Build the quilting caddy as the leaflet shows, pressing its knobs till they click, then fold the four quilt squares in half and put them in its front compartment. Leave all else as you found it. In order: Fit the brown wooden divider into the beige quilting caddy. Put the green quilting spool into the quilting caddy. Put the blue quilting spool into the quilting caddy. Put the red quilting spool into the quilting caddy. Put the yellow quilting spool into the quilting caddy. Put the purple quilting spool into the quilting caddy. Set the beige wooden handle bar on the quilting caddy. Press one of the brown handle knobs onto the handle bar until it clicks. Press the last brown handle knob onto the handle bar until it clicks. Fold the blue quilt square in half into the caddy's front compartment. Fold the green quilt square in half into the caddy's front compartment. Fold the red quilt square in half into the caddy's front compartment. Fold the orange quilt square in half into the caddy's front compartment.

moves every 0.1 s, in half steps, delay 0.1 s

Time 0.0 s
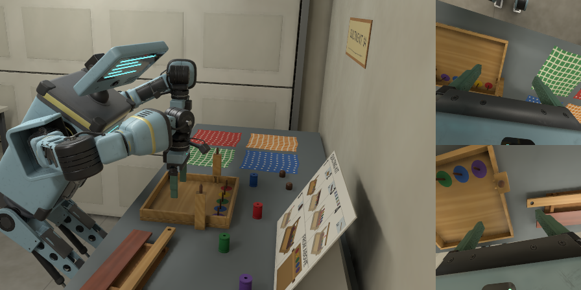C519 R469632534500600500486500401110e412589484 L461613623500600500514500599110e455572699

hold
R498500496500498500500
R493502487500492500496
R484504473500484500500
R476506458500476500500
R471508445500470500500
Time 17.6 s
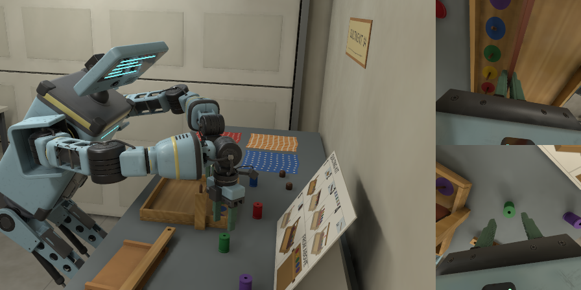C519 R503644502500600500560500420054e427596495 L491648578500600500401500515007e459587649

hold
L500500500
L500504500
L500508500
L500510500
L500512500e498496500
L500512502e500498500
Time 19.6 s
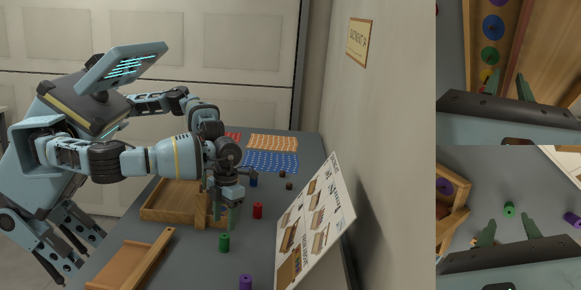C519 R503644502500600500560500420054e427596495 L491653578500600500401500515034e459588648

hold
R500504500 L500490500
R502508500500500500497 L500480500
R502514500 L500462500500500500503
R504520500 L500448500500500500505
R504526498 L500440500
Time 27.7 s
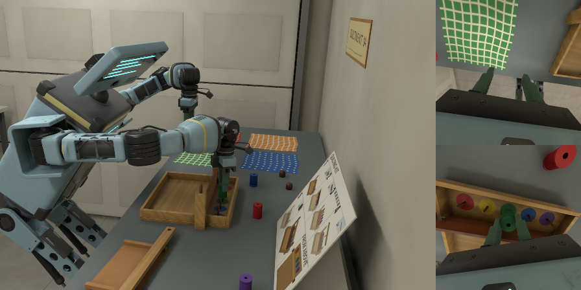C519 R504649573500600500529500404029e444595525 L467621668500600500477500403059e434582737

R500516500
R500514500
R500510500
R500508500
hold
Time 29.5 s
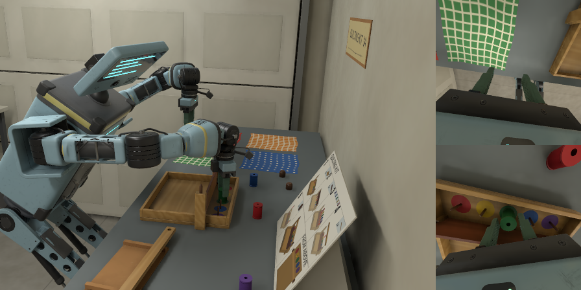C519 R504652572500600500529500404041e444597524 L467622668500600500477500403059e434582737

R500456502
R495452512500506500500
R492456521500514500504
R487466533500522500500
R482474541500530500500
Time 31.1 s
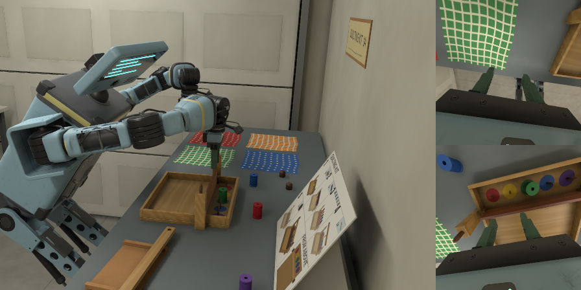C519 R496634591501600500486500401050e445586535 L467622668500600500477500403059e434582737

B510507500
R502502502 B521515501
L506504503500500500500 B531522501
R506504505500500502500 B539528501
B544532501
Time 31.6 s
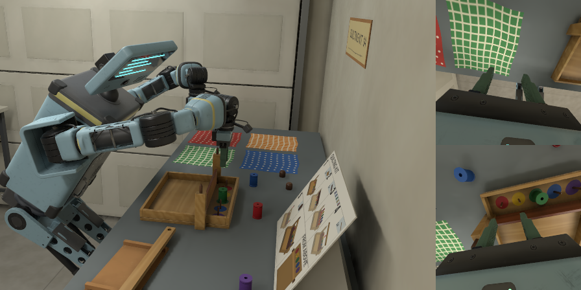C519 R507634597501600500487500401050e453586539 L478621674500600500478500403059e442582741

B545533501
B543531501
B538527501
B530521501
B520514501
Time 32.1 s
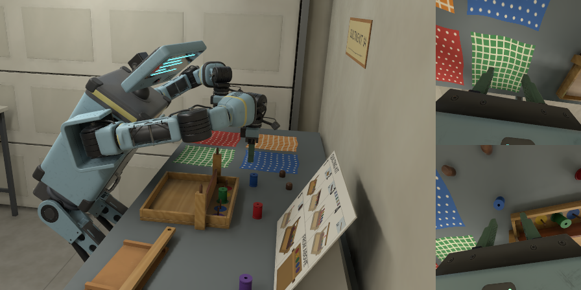C519 R532634611500600500487500401050e479586553 L503622688500600500478500402059e466582755

B509507501
hold
hold
hold
hold
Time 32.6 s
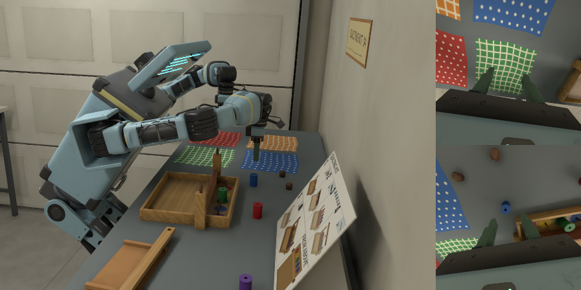C519 R535634613500600500487500401050e485586556 L506621690500600500478500402059e472582758

hold
hold
hold
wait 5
R500508502
R500518504
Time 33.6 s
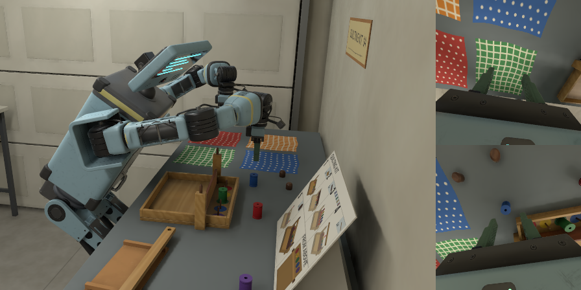C519 R536634613500600500487500401050e485586556 L506622690500600500478500402059e472582758

R497534506
R497546506
R495554508
R497556508500500500497
R497552508
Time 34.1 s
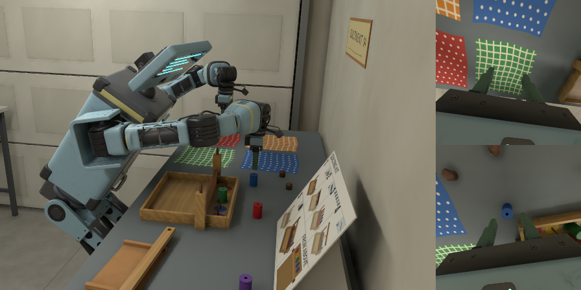C519 R535645615500600500487500401050e486591556 L506622690500600500478500402059e472582758

R497544506e502516500
R498534502
R500528500
R502520500
R500514500
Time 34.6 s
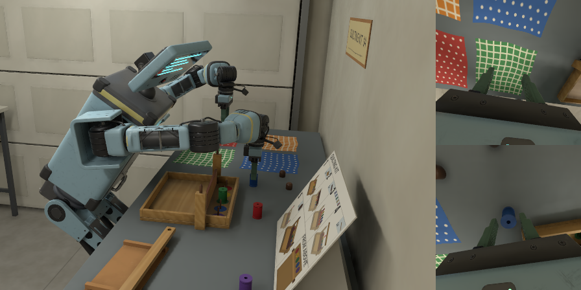C519 R535655616500600500487500401047e486596556 L506622690500600500478500402059e472582758

hold
hold
hold
R500500500500500500473
hold
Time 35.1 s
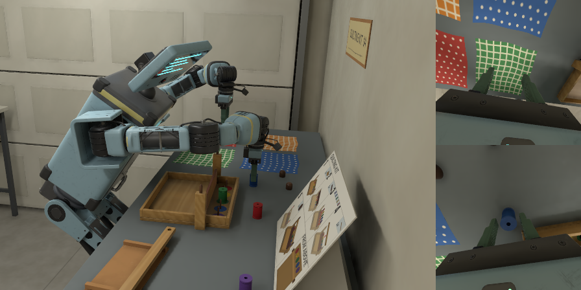C519 R535656616500600500487500401045e487597556 L506622690500600500478500402059e472582758

hold
R500500500
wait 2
R500490500
R500476500
R500456500
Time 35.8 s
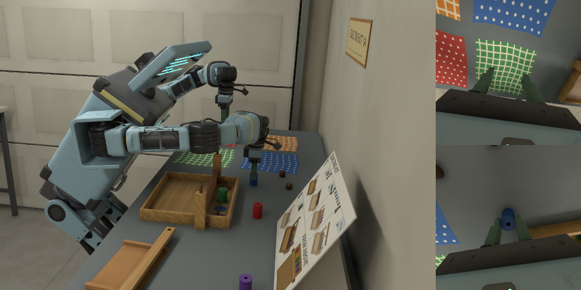C519 R535655616500600500487500401029e487597556 L506622690500600500478500402059e472582758

R500440498
R495436488
R488442473500498500500e490464477
R476460450500496500500
R466474429500496500500
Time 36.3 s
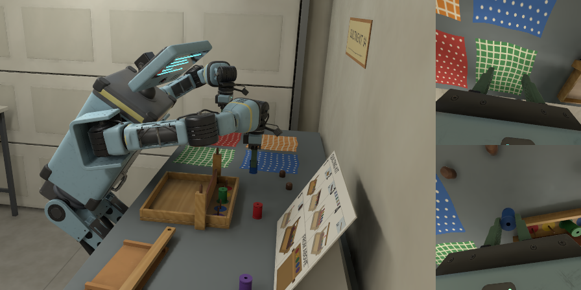C519 R533640612500600500488500401029e485590554 L506621690500600500478500402059e472582758

R459482416500494500500
R457484412500494502500e461492412
R457486412500494502500e457494416
R455488412500494502500e451496417
R453494414500494500500e447502419
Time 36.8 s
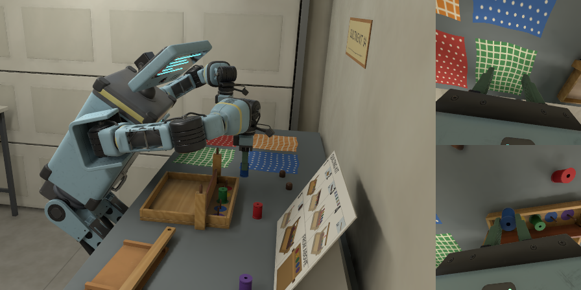C519 R522636590500600500494500400029e476587531 L506622690500600500478500402059e472582758

R449498415500492500500e442504423
R447504419500492502500
R445508421498492502500
R448510425498492500500
R455514436500492500500
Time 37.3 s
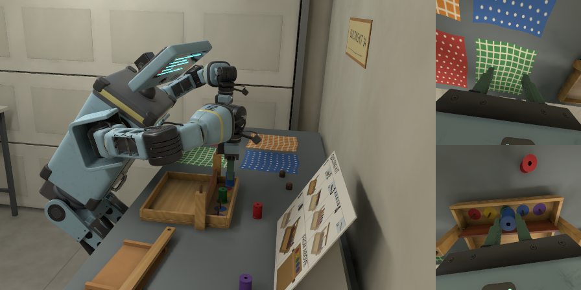C519 R508636568501600500501500400029e460589511 L506622690500600500478500402059e472582758

R471522459
R486528481
R497524494
R500514498
R500506500
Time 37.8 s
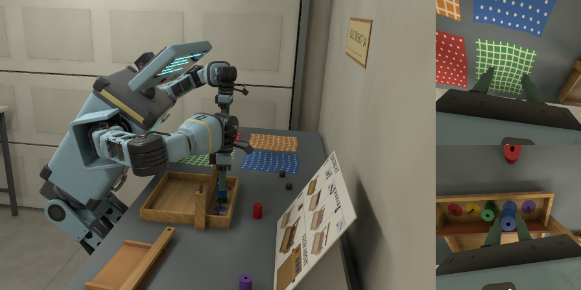C519 R502642560500600500503500400029e451593503 L506622690500600500478500402059e472582758

hold
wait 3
R498502496
R497502494e492496495
R497502494e494494497
R498504498
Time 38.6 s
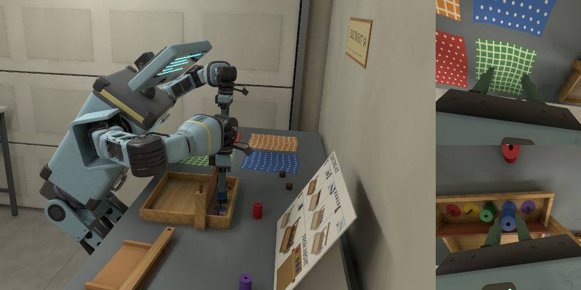C519 R502643559500600500503500400029e450593502 L506622690500600500478500402059e472582758

R500506500
R500508500
R500508500
R500508500
R500510500
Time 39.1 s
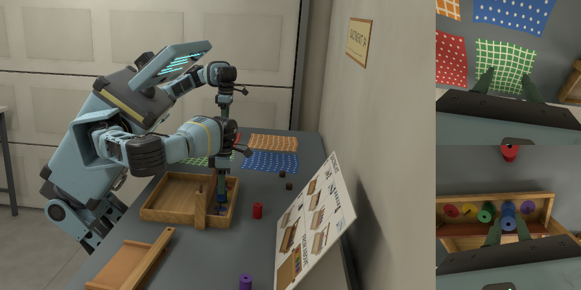C519 R502644559500600500503500400029e450594502 L506622690500600500478500402059e472582758

R500512500
R500514500
R500516500
R500518500
R500520500
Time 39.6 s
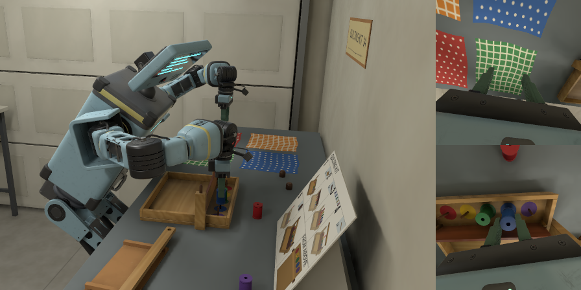C519 R502648559500600500503500400029e450595502 L506622690500600500478500402059e472582758

R500518500
R500516500
R500512500
R500508500
R500504500
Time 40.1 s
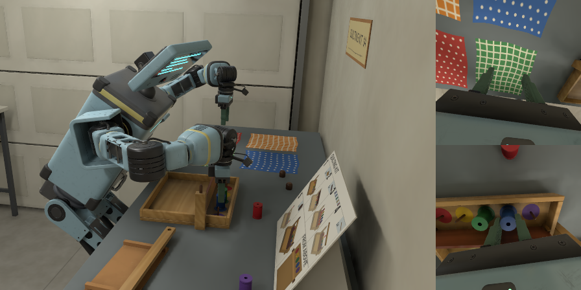C519 R502652559500600500503500400029e450597502 L506622690500600500478500402059e472582758

R500502500
hold
hold
R500500500500500500512
hold
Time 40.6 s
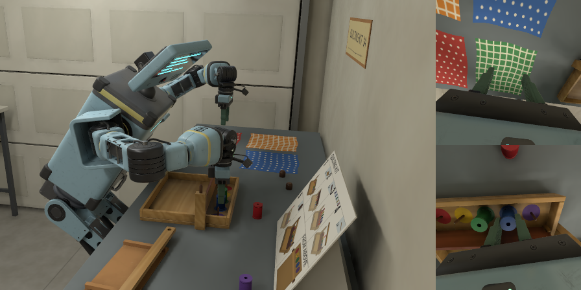C519 R502653559500600500503500400029e450598502 L506622690500600500478500402059e472582758

hold
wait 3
R500492500
R500480500
R502464500
R508454499500500500503
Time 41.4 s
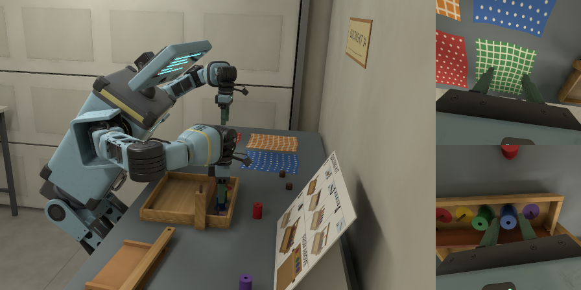C519 R502651559500600500503500400041e450597502 L506622690500600500478500402059e472582758

R531458495500510500500e513476513
R555472487500520500503
R580484483500528500500
R594494480500530500503
R594510482500524500500
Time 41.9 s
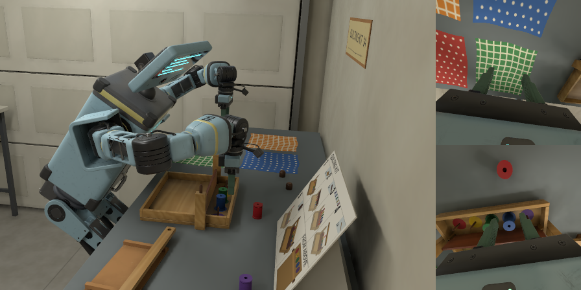C519 R513642556500600500491500400047e455593506 L506621690500600500478500402059e472582758

R586522485500516500500e545504540
R561524489
R539518493498502498500
R518512498
hold
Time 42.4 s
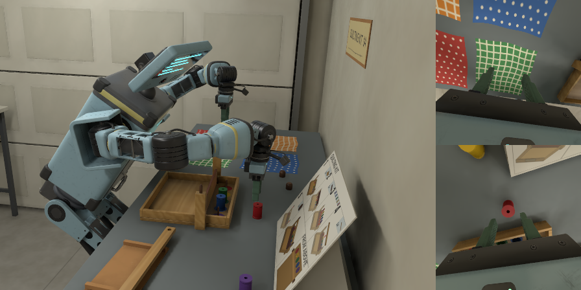C519 R531646553500600500478500402050e465594515 L506622690500600500478500402059e472582758

hold
hold
hold
R500508498
R502516496500500500497
R502526496
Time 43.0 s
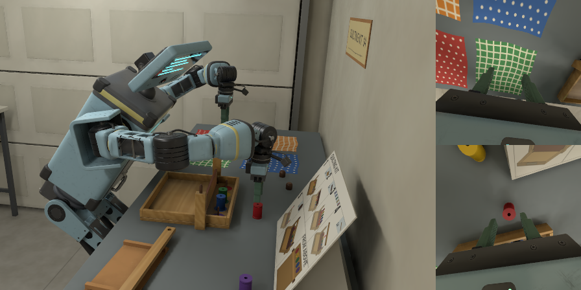C519 R532647553500600500478500402050e465595515 L506622690500600500478500402059e472582758

R502530498
R500534498
R500530498
R500522500
R500514502
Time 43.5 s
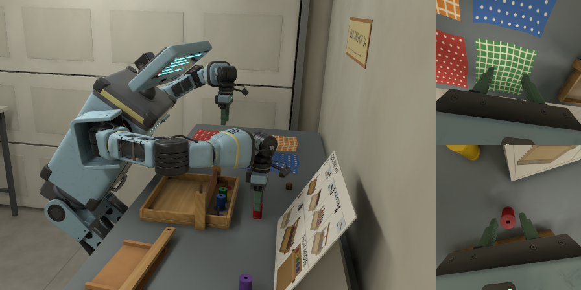C519 R533655552500600500478500402047e465598514 L506622690500600500478500402059e472582758

R500506500
hold
R500500500500500500473
hold
hold
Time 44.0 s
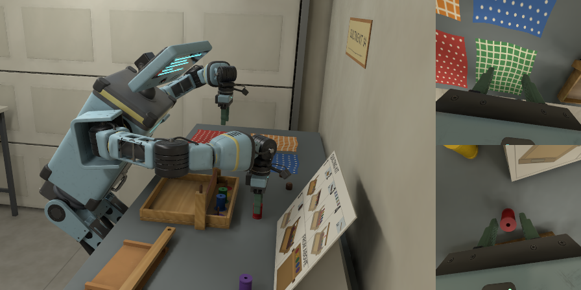C519 R533657552500600500478500402042e465599514 L506622690500600500478500402059e472582758

hold
hold
hold
R498490500
R498478500
R500456500
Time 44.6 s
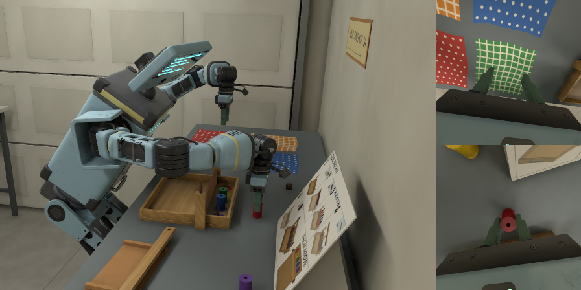C519 R532655552500600500478500402030e465599514 L506622690500600500478500402059e472582758

R500442502e500470504
R495438514500502500500e501466508
R487444529e501470508
R473460552500504502500e501478508
R464470571500508500500
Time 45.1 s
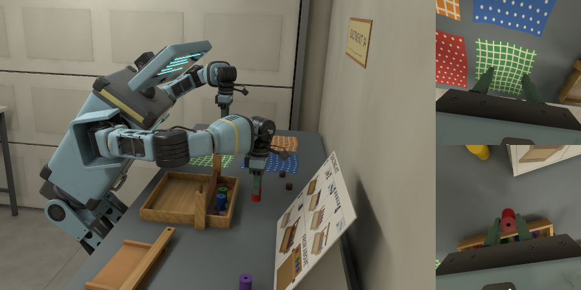C519 R531641556500600500477500403030e465592515 L506622690500600500478500402059e472582758

R459478583500508500500
R458480587500508500500
R456486587500508502500
R456492587502508502500e518480530
R454498586502510500500e519484532
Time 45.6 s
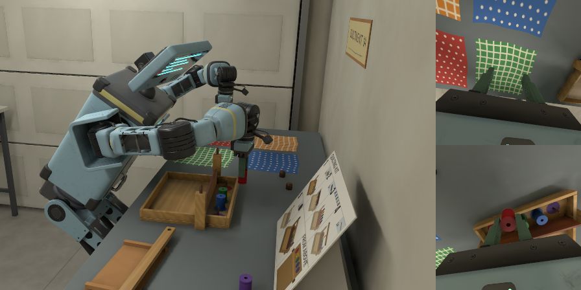C519 R520636579500600499470499405030e468588520 L506622690500600500478500402059e472582758

R453504584500510500500e523490536
R457510577500510500500e521494534
R464516567502510500500e519496532
R476522542
R488524521
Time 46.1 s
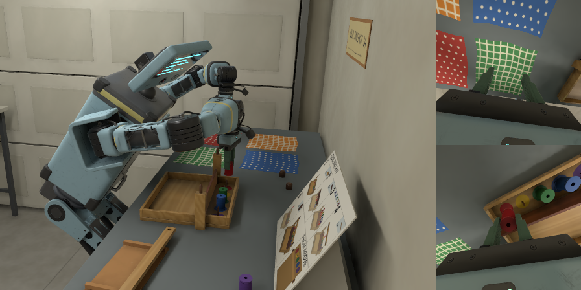C519 R509638599500600500461500408030e474585529 L506621690500600500478500402059e472582758

R495524506
R500516502
hold
hold
hold
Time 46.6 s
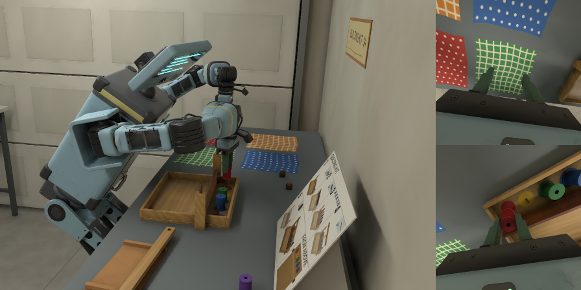C519 R508643600500600500461500408030e475587530 L506622690500600500478500402059e472582758

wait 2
R500500500
R500502500
R500504500
R500504500
R500506500
R500508500
R500508500
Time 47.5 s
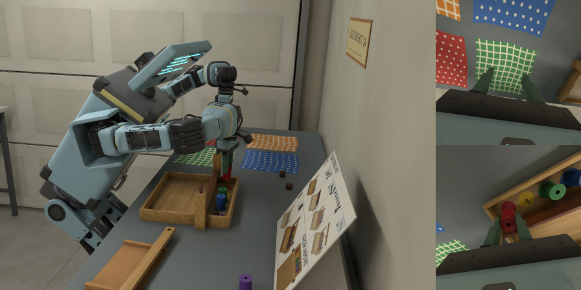C519 R508644600500600500461500408030e475588530 L506622690500600500478500402059e472582758

R500508500
R500510500
R500512500
R500516500
R500518500
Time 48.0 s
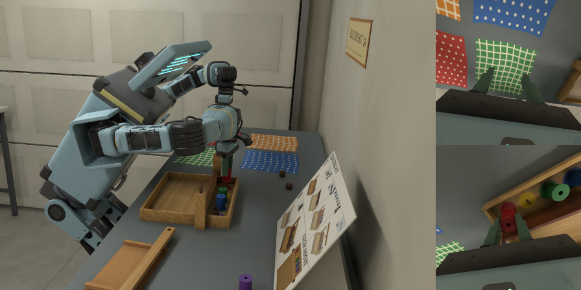C519 R508646600500600500461500408030e476589530 L506622690500600500478500402059e472582758

R500518500
R500518500
R500516500
R500514500
R500510500
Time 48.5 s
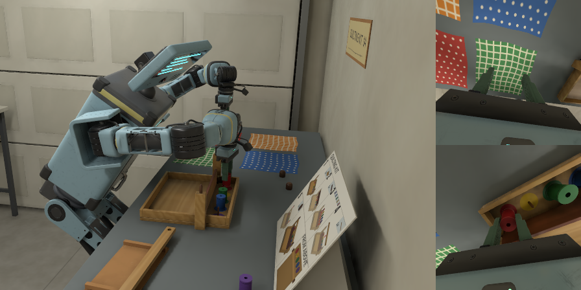C519 R508651600500600500461500408030e476592530 L506622690500600500478500402059e472582758

R500508500
hold
R500502500
hold
hold
R500500500500500500511
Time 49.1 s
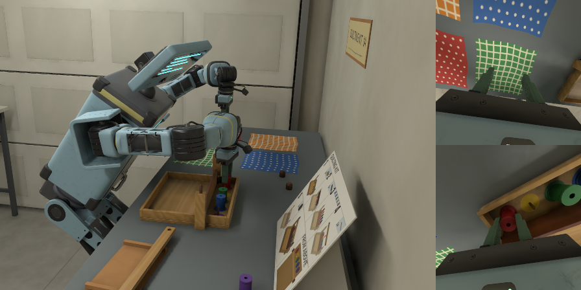C519 R508653600500600500461500408030e476593530 L506622690500600500478500402059e472582758

hold
hold
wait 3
R500492500
R502482500
R502466498
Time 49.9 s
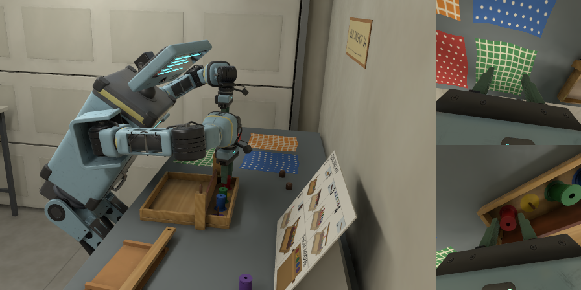C519 R508652600500600500461500408041e476593530 L506622690500600500478500402059e472582758

R504456496e494474499
R519460484496504498500e492472497
R539470469495508494503
R560482455495510490500
R575492442493512487500
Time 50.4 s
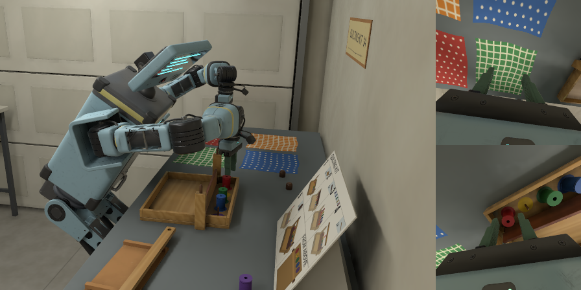C519 R512643597502600498459500409042e475587530 L506621690500600500478500402059e472582758

R582498437493514487500
R582498437493514487500e498498498
R580498439491514487500e502496504
R582496439491514485503e503498506
R581498441493514485500e505502508
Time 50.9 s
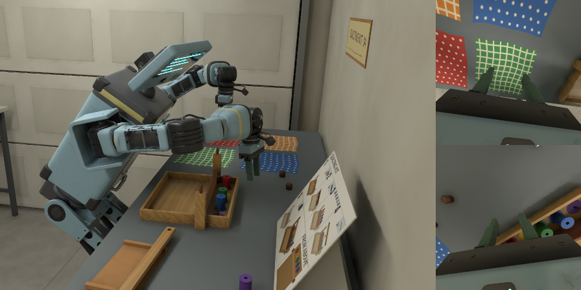C519 R533641581513599491447499415044e474587529 L506622690500600500478500402059e472582758

R582498439493514487504
R580504439491514487500
R577512440491512487500
R573522444491512487500
R567526450493512489500
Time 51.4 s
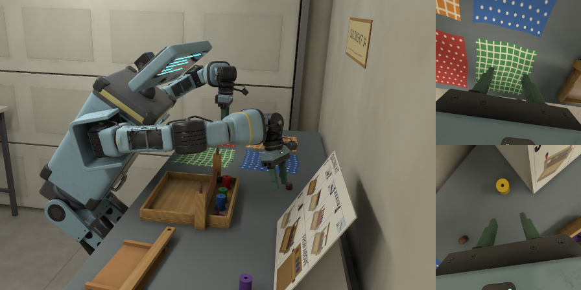C519 R554642564522596482437500422049e477590533 L506622690500600500478500402059e472582758

R549522462495508494500e514514523
R532514477496504496500e510504519
R515506489496502496500e503502508
hold
hold
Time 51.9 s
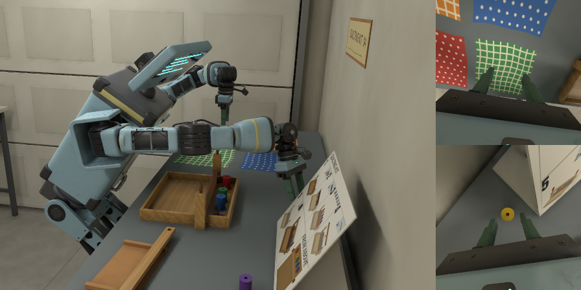C519 R566646555526593476432500427049e480593538 L506622690500600500478500402059e472582758

hold
hold
R500504500
R502508500
R504516498
R506520497500500500497
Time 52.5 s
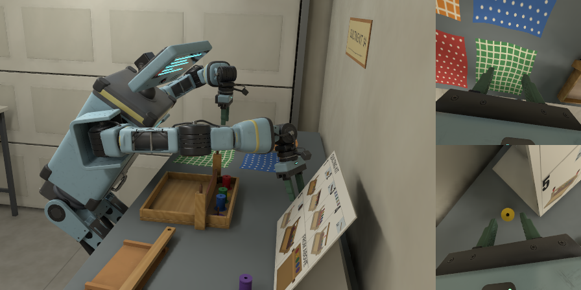C519 R566647555527593475432500427049e480593538 L506622690500600500478500402059e472582758

R506526495
R508528495
R509528493
R507524493
R505520494
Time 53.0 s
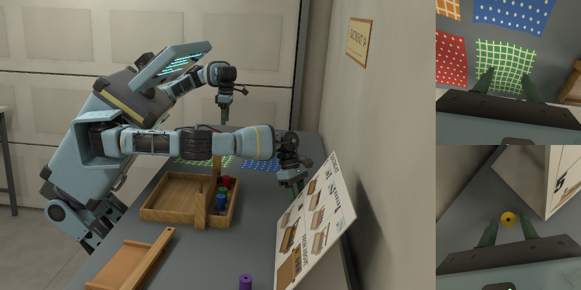C519 R568654553526593475432500427046e482597539 L506622690500600500478500402059e472582758

R504512498
hold
R500502500
R500500500500500500474
hold
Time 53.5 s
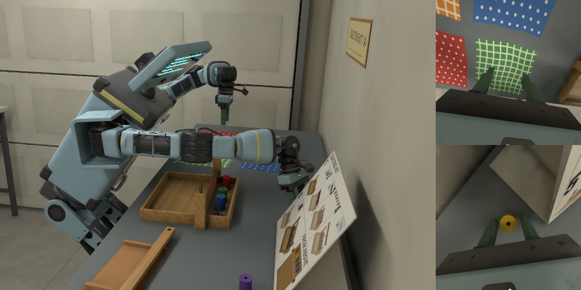C519 R569657553527593475432500427046e482599540 L506622690500600500478500402059e472582758

R500500500
hold
hold
hold
R496492502
R493480507
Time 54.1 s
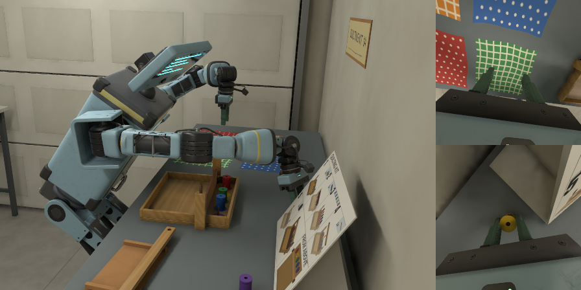C519 R569657553527593475432500427030e482599540 L506622690500600500478500402059e472582758

R487460513
R480446518e489462489
R468444523500498500500
R457448530500494502500
R441460537500490502500
